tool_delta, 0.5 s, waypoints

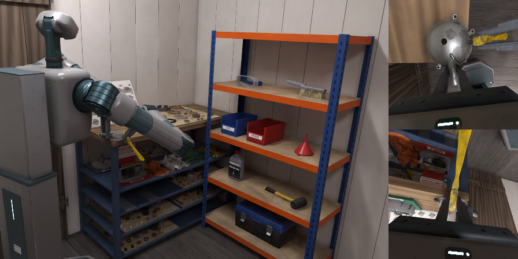R -369 584 1814, -55 70 44, -62 0 -78, 21. L -487 583 1812, -1 100 0, 78 1 -62, 26. Base. Camera 1470, 1 28 96, 100 -4 0

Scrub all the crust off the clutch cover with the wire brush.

R515501504500501500479 L500501500499500502475 B500500500
